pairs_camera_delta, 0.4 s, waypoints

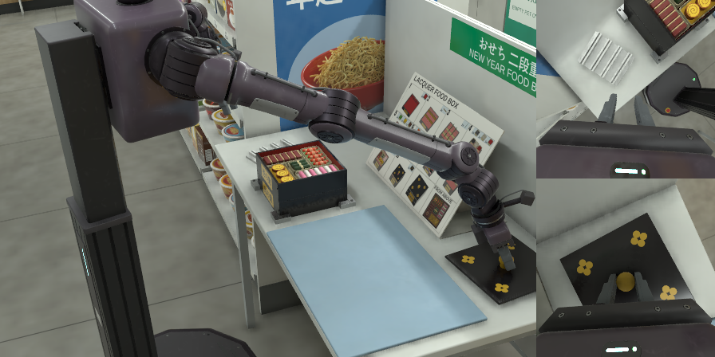R 537 182 1527, 44 78 44, 0 49 -87, 31. L -113 -208 1994, 35 88 33, -45 47 -76, 31. Base. Camera 980, -6 -87 -50

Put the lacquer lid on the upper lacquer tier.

R: position x=-10 y=-38 z=-26 rotation rx=+0.1 ry=+0.1 rz=+0.2 grip=-30 | L: position x=+0 y=+0 z=+0 rotation rx=+0.0 ry=-0.8 rz=+0.0 | base forward=+0 left=+0 turn_left=+0.0
